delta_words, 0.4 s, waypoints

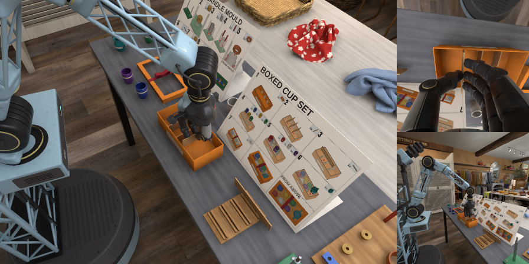R -6 763 581, -4 100 6, -54 -8 84, 0, tips 0 -11 175, 30 9 178, 0 9 177, -30 9 177. Base. Camera 863, 0 80 61, 100 0 0

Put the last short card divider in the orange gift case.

R down 25t500526485i500484493m500487494r500485493 B500500500
